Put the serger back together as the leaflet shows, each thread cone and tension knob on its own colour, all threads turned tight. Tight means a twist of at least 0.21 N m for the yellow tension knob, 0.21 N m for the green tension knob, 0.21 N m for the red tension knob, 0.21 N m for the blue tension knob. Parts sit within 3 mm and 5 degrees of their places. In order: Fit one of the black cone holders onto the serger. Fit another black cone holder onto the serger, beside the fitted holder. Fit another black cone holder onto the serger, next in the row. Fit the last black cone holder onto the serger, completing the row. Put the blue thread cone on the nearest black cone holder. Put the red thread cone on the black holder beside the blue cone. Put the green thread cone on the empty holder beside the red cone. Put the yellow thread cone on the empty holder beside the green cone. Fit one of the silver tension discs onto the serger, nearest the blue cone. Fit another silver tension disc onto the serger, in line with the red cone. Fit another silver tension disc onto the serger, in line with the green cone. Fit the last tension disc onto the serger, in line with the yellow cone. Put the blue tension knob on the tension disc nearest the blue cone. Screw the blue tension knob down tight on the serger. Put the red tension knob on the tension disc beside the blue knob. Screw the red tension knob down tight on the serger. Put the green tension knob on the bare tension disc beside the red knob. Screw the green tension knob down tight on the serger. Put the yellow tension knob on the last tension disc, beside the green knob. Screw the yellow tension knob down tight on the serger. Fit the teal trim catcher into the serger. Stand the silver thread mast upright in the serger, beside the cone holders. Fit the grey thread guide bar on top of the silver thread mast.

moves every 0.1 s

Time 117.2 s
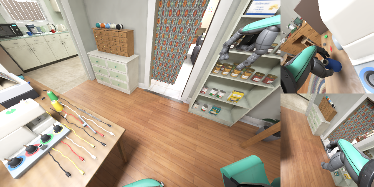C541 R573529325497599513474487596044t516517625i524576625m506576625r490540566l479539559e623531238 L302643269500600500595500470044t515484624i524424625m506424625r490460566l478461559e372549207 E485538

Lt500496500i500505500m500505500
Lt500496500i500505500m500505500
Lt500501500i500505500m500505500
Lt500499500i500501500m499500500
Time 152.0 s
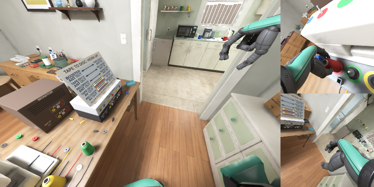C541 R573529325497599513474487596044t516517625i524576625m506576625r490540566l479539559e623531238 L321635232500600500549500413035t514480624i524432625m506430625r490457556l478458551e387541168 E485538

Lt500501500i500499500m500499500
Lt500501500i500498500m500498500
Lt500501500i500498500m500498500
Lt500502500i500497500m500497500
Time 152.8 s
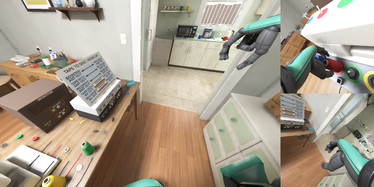C541 R573529325497599513474487596044t516517625i524576625m506576625r490540566l479539559e623531238 L321634232500600500549500413054t514489624i524420626m506419625r490459560l478460554e387541168 E485538

Lr500499503l500500503
Lr500500502l500500502
L500497500r500500502l500500502
L501491500r500501502
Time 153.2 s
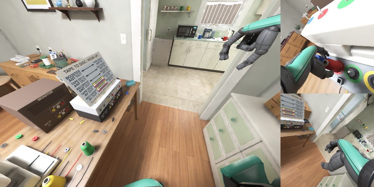C541 R573529325497599513474487596044t516517625i524576625m506576625r490540566l479539559e623531238 L321634232500600500549500413054t514488624i524419626m507419625r490459565l478461559e387541168 E485538

L501482500
L501475500
L500474500
L500479500
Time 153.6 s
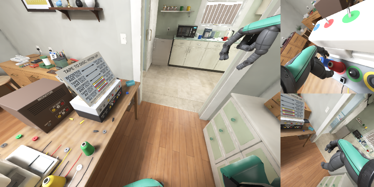C541 R573529325497599513474487596044t516517625i524576625m506576625r490540566l479539559e623531238 L321624232499600500549500413054t514488624i524419626m507419625r490460566l478461559e388536165 E485538

L500486500
hold
hold
hold
hold
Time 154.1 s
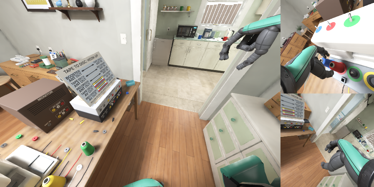C541 R573529325497599513474487596044t516517625i524576625m506576625r490540566l479539559e623531238 L321622232500600500549500413054t514488624i524419626m507419625r490460566l478461559e389535164 E485538

L500491500t501502500i500497500m500497500
L500481500t501505500i500495500m500495500
L501469500
L503460502500501500500t500503500
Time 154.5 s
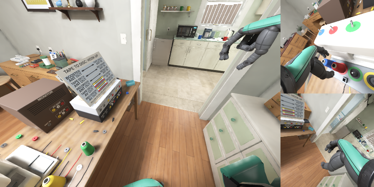C541 R573529325497599513474487596044t516517625i524576625m506576625r490540566l479539559e623531238 L321616232500600500549500413061t515491624i524416626m507415625r490460566l478461559e391532163 E485538

L509457507500504500500
L517459513500508500500
L526466522500511499500
L533473528500514499500
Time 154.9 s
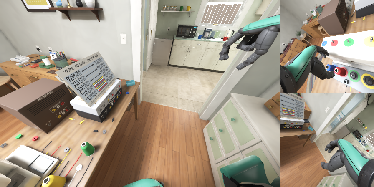C541 R573529325497599513474487596044t516517625i524576625m506576625r490540566l479539559e623531238 L326599236499600500542500409064t515493624i524414626m507414625r490460566l478461559e394528160 E485538

L537481532500516500500
L539487534500518500500
L541494535500518499500
L542498536500518499500e491507507
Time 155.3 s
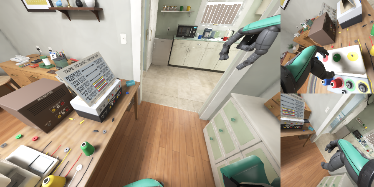C541 R573529325497599513474487596044t516517625i524576625m506576625r490540566l479539559e623531238 L344592251499600499516500401064t515493624i524414626m507414625r490460566l478461559e393527161 E485538

L542500536500518499500
L541499536501519500500
L541499536501519500500
L542500537500518499500
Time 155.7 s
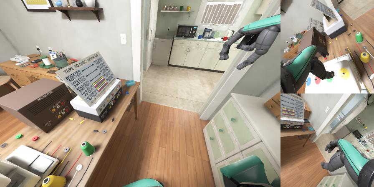C541 R573529325497599513474487596044t516517625i524576625m506576625r490540566l479539559e623531238 L362591267499600500489500401064t515493624i524414626m507414625r490460566l478461559e388529167 E485538

L542502536500518499500
L541505535500518500500
L539511534501517500500
L537518532501515500500
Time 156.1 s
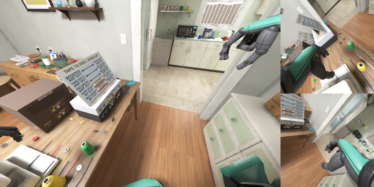C541 R573529325497599513474487596044t516517625i524576625m506576625r490540566l479539559e623531238 L379594281499600500464500407064t515493624i524414626m507414625r490460566l478461559e379531179 E485538

L533524529500514500500
L529527525500513500500
L522522519501510499500
L515515513501506500500
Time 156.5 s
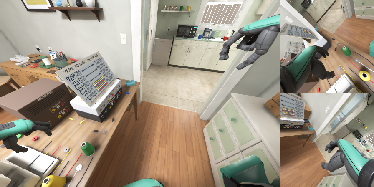C541 R573529325497599513474487596044t516517625i524576625m506576625r490540566l479539559e623531238 L392604292500600500447500415064t515493624i524414626m507414625r490460566l478461559e373535192 E485538

L508507506500503500500
L503502502500501500500
hold
hold
hold
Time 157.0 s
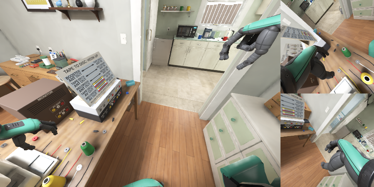C541 R573529325497599513474487596044t516517625i524576625m506576625r490540566l479539559e623531238 L393606294500600500445500417064t515493624i524414626m507414625r490460566l478461559e372536195 E485538

B499493499
B498482496
B497471493
B496463492
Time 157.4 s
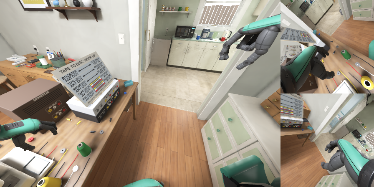C541 R573529325497599513474487596044t516517625i524576625m506576625r490540566l479539559e625531239 L394607294501600500445500417064t515493624i524414626m507414625r490460566l478461559e374536195 E485538

B496459491
B496461491
B496468493
B497478495
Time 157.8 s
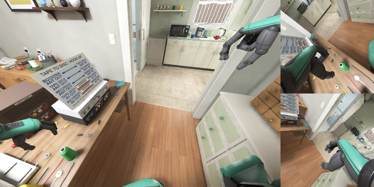C541 R573530325496599513474487596044t516517625i524576625m506576625r490540566l479539559e622531238 L393606294499600500445500417064t515493624i524414626m507414625r490460566l478461559e371536195 E485538

hold
hold
hold
hold
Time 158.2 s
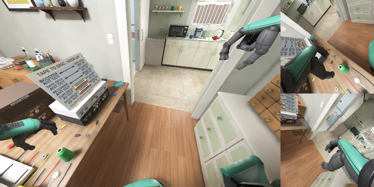C541 R573529325497599513474487596044t516517625i524576625m506576625r490540566l479539559e624531238 L394606294500600500445500417064t515493624i524414626m507414625r490460566l478461559e373536195 E485538

L502499500
hold
hold
hold
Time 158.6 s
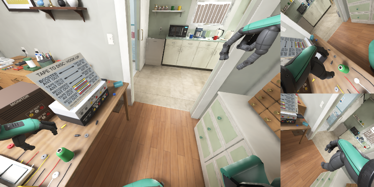C541 R573529325496599513474487596044t516517625i524576625m506576625r490540566l479539559e623531238 L393606294500600500445500417064t515493624i524414626m507414625r490460566l478461559e372536195 E485538

hold
L499507500
L500514500
L501524501
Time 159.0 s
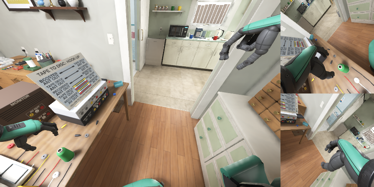C541 R573529325497599513474487596044t516517625i524576625m506576625r490540566l479539559e623531238 L393609294500600500445500417064t515493624i524414626m507414625r490460566l478461559e372536196 E485538

L500533500
L499537500
L498536500
L499529501
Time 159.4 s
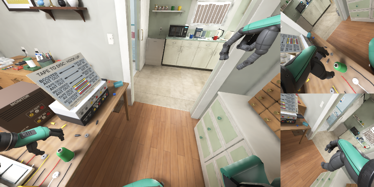C541 R573529325497599513474487596044t516517625i524576625m506576625r490540566l479539559e623531238 L393623294500600500445500417064t515493624i524414626m507414625r490460566l478461559e371539201 E485538

L500520500
L500509500
hold
hold
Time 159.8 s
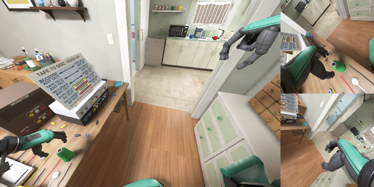C541 R573529325497599513474487596044t516517625i524576625m506576625r490540566l479539559e623531238 L393629294500600500445500417064t515493624i524414626m507414625r490460566l478461559e371541203 E485538

hold
hold
hold
L501500500
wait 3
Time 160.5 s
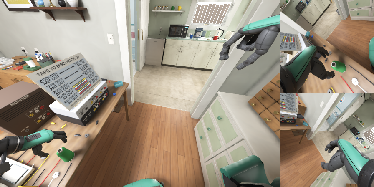C541 R573529325497599513474487596044t516517625i524576625m506576625r490540566l479539559e623531238 L393629294500600500445500417064t515493624i524414626m507414625r490460566l478461559e371541203 E485538

L502505499
L503511498
L503519497
L502523497t500497500i500501500m500503500
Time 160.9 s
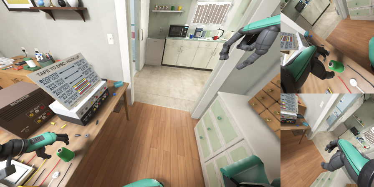C541 R573529325497599513474487596044t516517625i524576625m506576625r490540566l479539559e623531238 L394635293500600500445500417064t515493624i524414626m507414625r490460566l478461559e371542204 E485538

L500524498t500496500i500500499m500502500
L500521500t500489500i500503500m500505499r500500499l501500499
L500515500t500499500i500499500m500501500r500500501l501500501
L500508500i500502500
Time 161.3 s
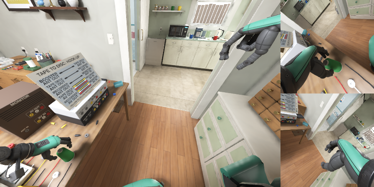C541 R573529325497599513474487596044t516517625i524576625m506576625r490540566l479539559e623531238 L394642293500600500445500417054t515486624i524416626m507418625r490460565l479461559e371545207 E485538

L500503500i500501500r500500501
hold
hold
hold
Lt500495500i500505500m500505500
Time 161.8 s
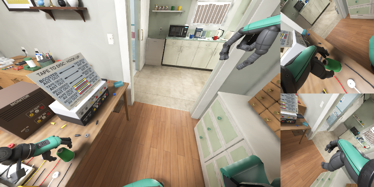C541 R573529325497599513474487596044t516517625i524576625m506576625r490540566l479539559e623531238 L394643293500600500445500417058t515490624i524417626m507417625r490460566l479461560e371545208 E485538

hold
Lt500495500i500505500m500505500
Lt500496500i500505500m500505500
Lt500496500i500505500m500505500
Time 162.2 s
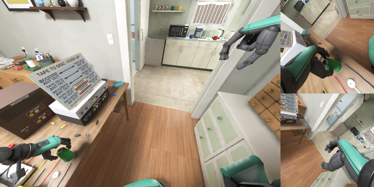C541 R573529325497599513474487596044t516517625i524576625m506576625r490540566l479539559e623531238 L394643293500600500445500417045t515484624i524424626m507424625r490460566l479461560e371545208 E485538

Lt500496500i500506500m500505500
Lt500496500i500506500m500505500
Lt500496500i500506500m500505500
Lt500501500i500506500m500501500
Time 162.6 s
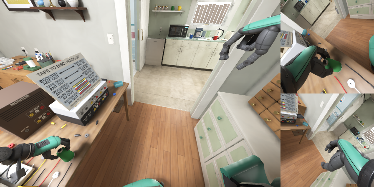C541 R573529325497599513474487596044t516517625i524576625m506576625r490540566l479539559e623531238 L394643293500600500445500417036t515481625i524430626m507429626r490460566l479461560e371545208 E485538

Lt500499500i500501500m500501500
Lt500491499i499503499m500505499r500500499l500500499
Lt501482497i499506498m499508497r500500497l500500497
Lt501481496i499508498m499509497
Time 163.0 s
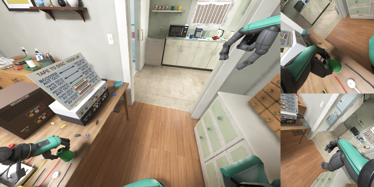C541 R573529325497599513474487596044t516517625i524576625m506576625r490540566l479539559e623531238 L394643293500600500445500417035t515480625i524431625m506429626r490459565l479461559e371545208 E485538

Lt501481496i499510498m499510497r500500497l501500497
Lm500511497r500500497l501500498
Lt501481496r500500497l501500498
Lt501480495r500500497l500500498
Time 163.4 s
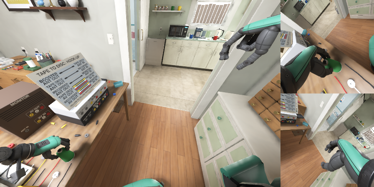C541 R573529325497599513474487596044t516517625i524576625m506576625r490540566l479539559e623531238 L394643293500600500445500417034t515480625i524432626m506430626r490460561l479460556e371545208 E485538

Li499510497r500500497l500500498
Lt501479495m500511496l500500498
L500498499r500499497l500499498
L500493499l500499498
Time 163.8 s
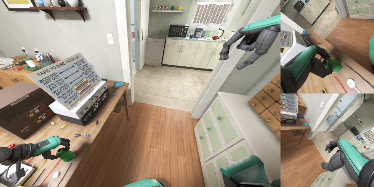C541 R573529325497599513474487596044t516517625i524576625m506576625r490540566l479539559e623531238 L395642292500600500445500417033t515479624i524432625m507430626r490459558l479460553e371545207 E485538

L499483500
L499471500
L500459500r499499499l500499499
L500450500
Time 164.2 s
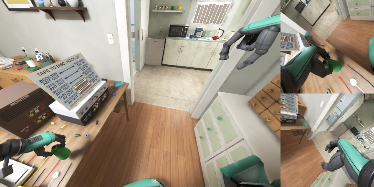C541 R573529325497599513474487596044t516517625i524576625m506576625r490540566l479539559e623531238 L394629293500600500445500417033t515479624i524432625m507430626r490459556l478459551e371541202 E485538

L500446499
L500444499r500498499
L500443500
L500444500
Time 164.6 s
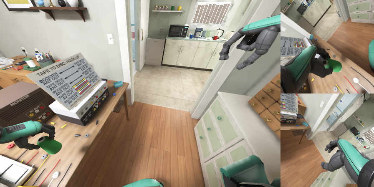C541 R573529325497599513474487596044t516517625i524576625m506576625r490540566l479539559e623531238 L394608293499600501445500417033t515479624i524432625m507430626r490457556l478458551e373535195 E485538

L500444500e502497489
L500444500
L500444499500500499500
L499445498
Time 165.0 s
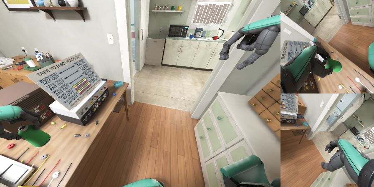C541 R573529325497599513474487596044t516517625i524576625m506576625r490540566l479539559e623531238 L394582292500600501445501416033t515479624i524432625m507430626r490457556l478458551e374534191 E485538

L495451494499498499500
L488461488499495500500
L478475479500491500500
L469487470500487499500e514499469
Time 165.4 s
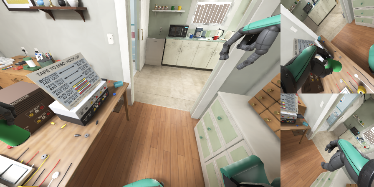C541 R573529325496599513474487596044t516517625i524576625m506576625r490540566l479539559e623531238 L387568286500600500454500411033t515479624i524432625m507430626r490457556l478458551e376532185 E485538

L463495464500484499500
L461499462500483500500
L460501461499483500500
L460500462499483500500t502479494
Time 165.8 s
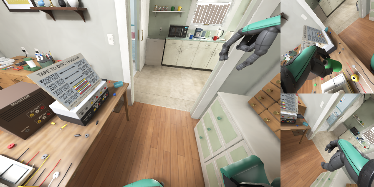C541 R573530325497599513474487596044t516517625i524576625m506576625r490540566l479539559e623531238 L371568270501600501477501403033t515479624i524432625m507430626r490457556l478458551e385532170 E485538

L460500462499483500500
L460500462500483501500
L460500461500483501500
L460499461500483500500e516503485
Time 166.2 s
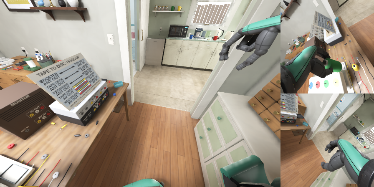C541 R573530325496599513474487596044t516517625i524576625m506576625r490540566l479539559e623531238 L354568254500600501502501400033t515479624i524432625m507430626r490457556l478458551e394531160 E485538

L460499462499483500500e513502489
L460500462499483500500
L460500462499483500500
L460500462500483500500
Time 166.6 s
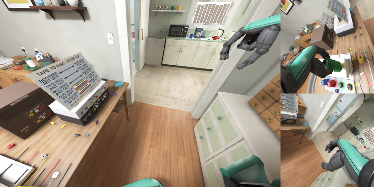C541 R573529325496599513474487596044t516517625i524576625m506576625r490540566l479539559e623531238 L337567237501600500527500404033t515479624i524432625m507430626r490457556l478458551e399531156 E485538

L460500462500483501500
L461500462500483501500
L462502463499484500500
L465506466499485500500
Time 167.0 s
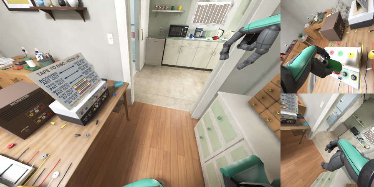C541 R573529325496599513474487596044t516517625i524576625m506576625r490540566l479539559e623531238 L320568221501600500549500413033t515479624i524432625m507430626r490457556l478458551e400530155 E485538

L472516474499488501500
L481529483500492501500
L490541491500496501500
L496550497
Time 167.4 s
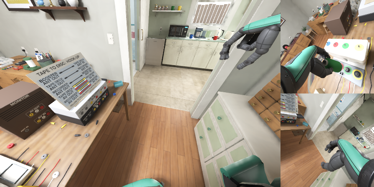C541 R573529325496599513474487596044t516517625i524576625m506576625r490540566l479539559e623531238 L313582214500600500558500418033t515479624i524432625m507430626r490457556l478458551e399532156 E485538

L500552500499499500500
L500550501
L500542501
L500531501
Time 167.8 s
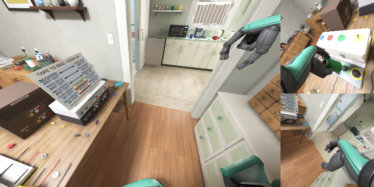C541 R573529325497599513474487596044t516517625i524576625m506576625r490540566l479539559e623531238 L313602214500600500558499419033t515479624i524432625m507430626r490457556l478458551e398537156 E485538

L501518500
L501507500
hold
hold
